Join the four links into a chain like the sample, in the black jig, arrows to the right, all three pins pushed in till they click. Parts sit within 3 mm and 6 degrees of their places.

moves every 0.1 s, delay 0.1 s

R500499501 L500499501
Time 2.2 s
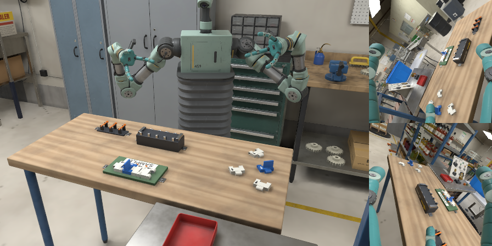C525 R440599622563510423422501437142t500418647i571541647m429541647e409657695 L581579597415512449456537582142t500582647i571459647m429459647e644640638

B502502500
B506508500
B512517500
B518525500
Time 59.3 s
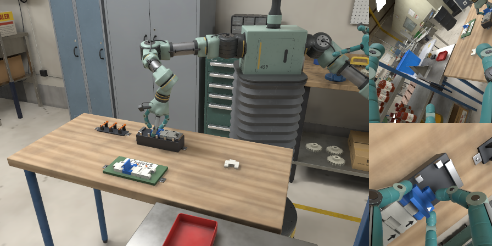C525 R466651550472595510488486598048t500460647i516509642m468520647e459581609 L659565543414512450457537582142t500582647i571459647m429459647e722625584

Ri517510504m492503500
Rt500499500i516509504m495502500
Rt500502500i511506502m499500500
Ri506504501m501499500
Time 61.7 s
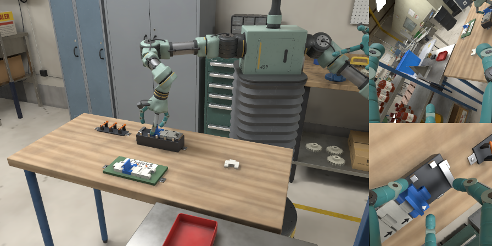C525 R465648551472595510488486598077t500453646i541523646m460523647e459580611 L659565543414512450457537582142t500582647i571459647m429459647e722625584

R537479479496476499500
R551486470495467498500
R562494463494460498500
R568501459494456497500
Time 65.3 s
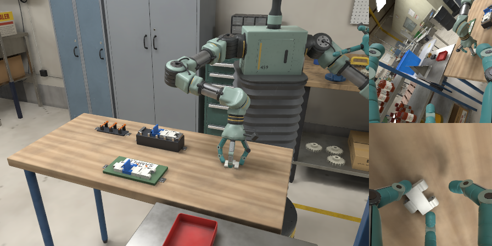C525 R547663503493595470405485473063t500459646i534520646m466520646e491591556 L659565543414512450457537582142t500582647i571459647m429459647e722625584

Rm498501500
Rt500500501i500500501m500499500
Rt500506498i493496498m508495498
Rt500510498i488493497m513493497
R500499501t500514496i484491495m517490495
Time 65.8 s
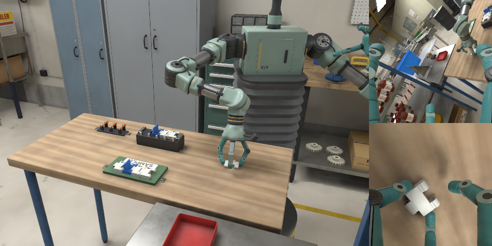C525 R547664503493595470405485473058t500461646i530518646m468519646e491592556 L659565543414512450457537582142t500582647i571459647m429459647e722625584

Ri488493496m515488495
Rt500515496i490494497m514485494
Ri495497499m512483495
Rm512482495
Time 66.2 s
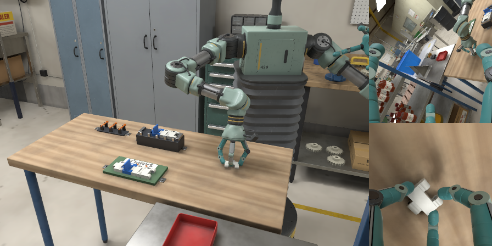C525 R547664503493595470405484473044t500463646i516509641m473522646e492592556 L659565543414512450457537582142t500582647i571459647m429459647e722625584

Rm511482495
Rt500513497i502501501m509482495
Rt500511498i504502502m507483496
R500497501t500513497i501500501m510481495
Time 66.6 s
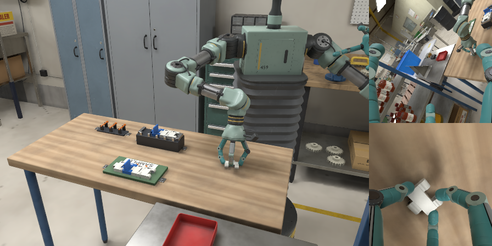C525 R547664503493595470405484473043t500463646i515509641m473521646e492592556 L659565543414512450457537582142t500582647i571459647m429459647e722625584

R500495501t500515496i499499499m511482494
R502491499500497500500t500516496i497498499m512482494
R507489497500492500500i498499499
R513488492500483500500
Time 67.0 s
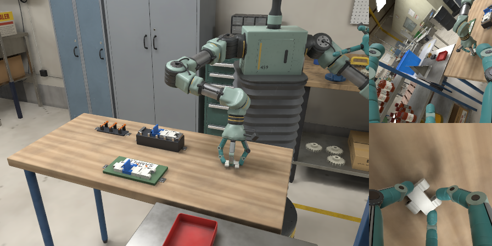C525 R547663503493595470405484472044t500462647i515509642m471520646e492591555 L659565543414512450457537582142t500582647i571459647m429459647e722625584

R521489487500474499500
R528492482501465499500
R533495479501459499500m511481494
R536497477500456500500
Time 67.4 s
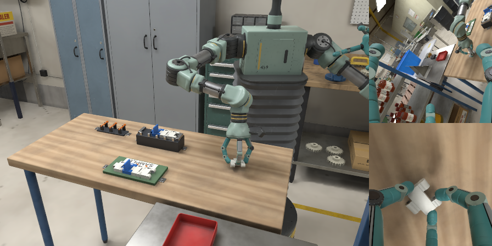C525 R555660498503595470418485444043t500463647i514508641m471520646e495589552 L659565543414512450457537582142t500582647i571459647m429459647e722625584

R536499477500456500500
R532501479500459499500
R527504482500466499500
R519506487499475499500
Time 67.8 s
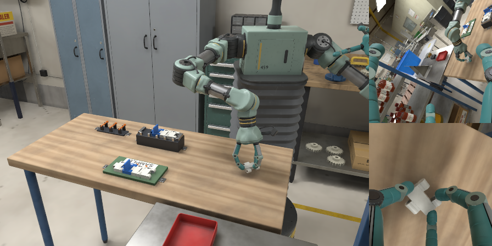C525 R566660492515596475449486415043t500463647i514508641m471520646e501588548 L659565543414512450457537582142t500582647i571459647m429459647e722625584

R512509493499485500500m511480494
R505508498499492500500
R502506500
R500503501t500508498m507492497
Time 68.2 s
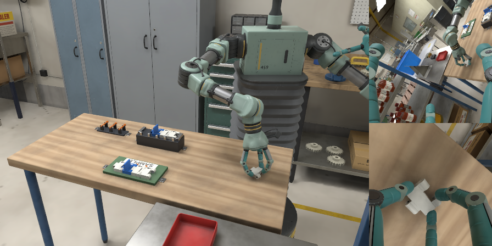C525 R571663489521595479470486406043t500462647i514508641m470519647e506590546 L659565543414512450457537582142t500582647i571459647m429459647e722625584

Rt500501500m501500500
Rt500498500i501501500m500501500
Rt500497500i503502500m498501500
Rt500496500i504502501m497501500
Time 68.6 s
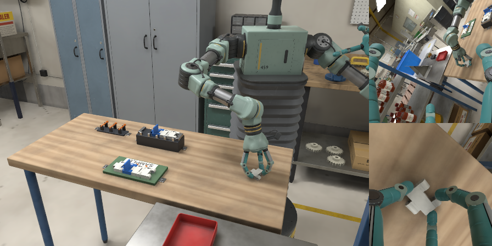C525 R572664489521595479471485405045t500461647i515508641m469521647e506590546 L659565543414512450457537582142t500582647i571459647m429459647e722625584

Rt500493500i513507503m493502500
Rt500492500i520511504m492502500
Rt500496500i519511504
Rt500500499
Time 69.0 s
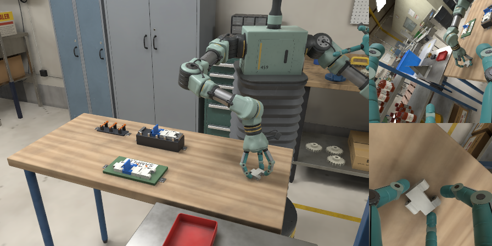C525 R572664489521595479471485405063t500454647i526515644m464523647e506590546 L659565543414512450457537582142t500582647i571459647m429459647e722625584

Rt500501500i507504501
R499498502498498498500m499500500
R498496503493496494500
R496494505488495490500i501501500
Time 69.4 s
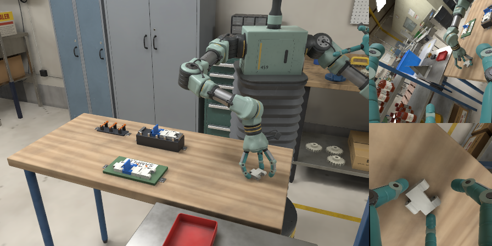C525 R572664489522595478471485405075t500454647i539522647m461523647e506591546 L659565543414512450457537582142t500582647i571459647m429459647e722625584

R495492506485497486500
R494491507483498484500
R494491507482499483500
R494492507482500482500
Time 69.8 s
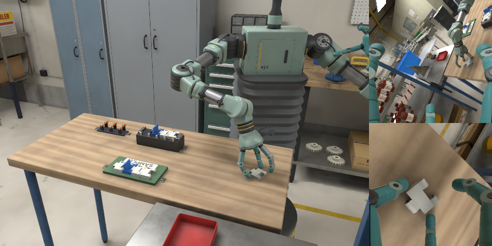C525 R571662489536587467472476407076t500454647i540523647m460523647e496595553 L659565543414512450457537582142t500582647i571459647m429459647e722625584

R495493507482500482500
R495495506482500482500
R496497505482500483500
R496498505483500484500
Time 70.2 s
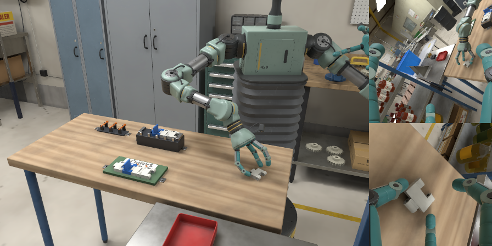C525 R570659491552570451466465413076t500454647i540523647m460523647e486603564 L659565543414512450457537582142t500582647i571459647m429459647e722625584

R496499505485500486500
R497499505489500489500
hold
hold
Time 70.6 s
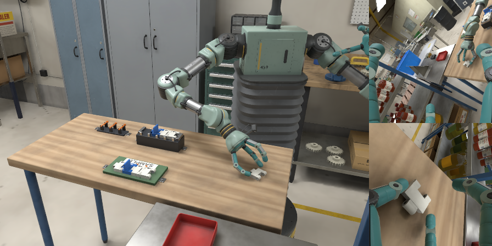C525 R568659492563550441459457420076t500454647i540523647m460523647e482612574 L659565543414512450457537582142t500582647i571459647m429459647e722625584

R500498501
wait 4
R501499501
hold
hold
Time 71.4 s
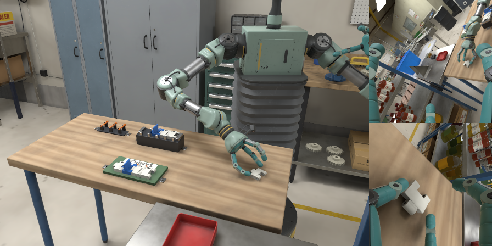C525 R568659492564548440458456420076t500454647i540523647m460523647e481613575 L659565543414512450457537582142t500582647i571459647m429459647e722625584

hold
R501501502500499500500t500501500i499499500m501499500
R501504502500498500500t500505499i495497499m506496499
R501506502t500503500i498499500m503498500
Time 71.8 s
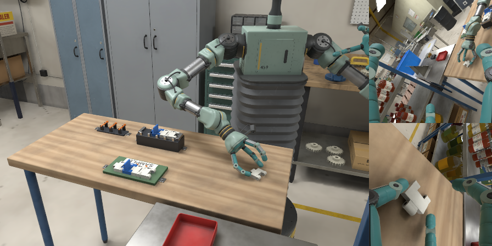C525 R569659492564549441459457420073t500455647i538522646m462522647e482613574 L659565543414512450457537582142t500582647i571459647m429459647e722625584

R501506501t500504499i495497499m505497499
R501505501t500502500i499499500m501500500
R500503501t500504500i495497500m506497499
R500501502t500509498i489494498m512493497
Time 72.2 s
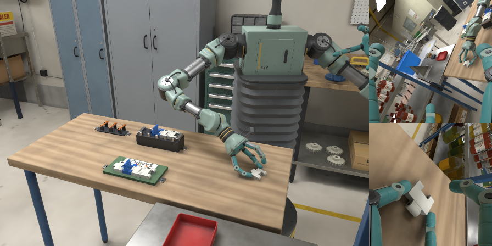C525 R569661492565549441460457420065t500459646i535520646m465520646e482613574 L659565543414512450457537582142t500582647i571459647m429459647e722625584

Rt500500501i501501500m499500500
Ri504502501m496501501
Rt500500501i501501501m499498500
R500499501i499499500m501498500
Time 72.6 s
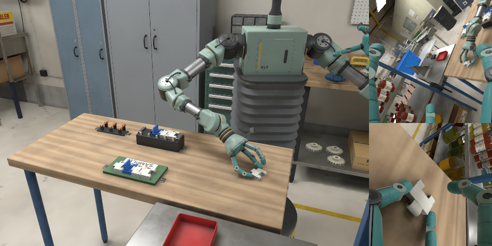C525 R569662492565549441460457420063t500459647i534519646m466520646e482613574 L659565543414512450457537582142t500582647i571459647m429459647e722625584

R500500501t500507498i491495498m509495498
Rt500512497i486492496m514492496
Rt500512497m514491496
Rt500510498i494497499m509491498
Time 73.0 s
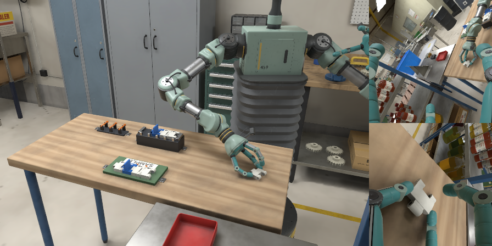C525 R569662492565549441460457420051t500462646i523513644m471521646e482613574 L659565543414512450457537582142t500582647i571459647m429459647e722625584

Rt500513497i494497499m511486496
Rt500514496i495497498m512485495
hold
Rt500513497i498499499m511484495
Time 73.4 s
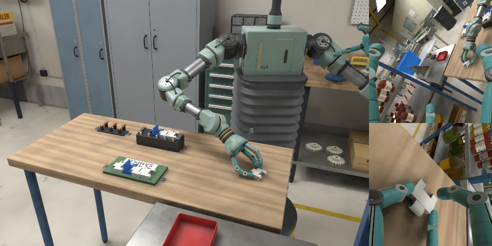C525 R569662492565549441460457420043t500464646i515509641m472521646e482613574 L659565543414512450457537582142t500582647i571459647m429459647e722625584

Rt500512497i501500501m510484495
hold
Rt500510497i503501501m508485496
Ri502502501
R500498501t500511497i500501500m509484496
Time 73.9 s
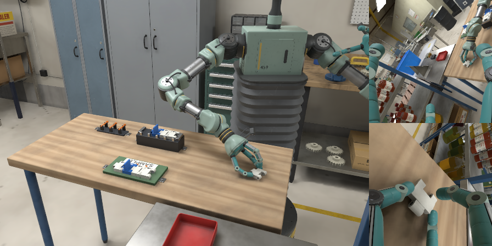C525 R569662492565549441460457420045t500463646i517509642m471521646e482613574 L659565543414512450457537582142t500582647i571459647m429459647e722625584

R500496501t500514497i498499499m511483495
R500493502501500502500t500514496i497498498
R497489505505500506500i498498499m512483494
R494485510510501510500
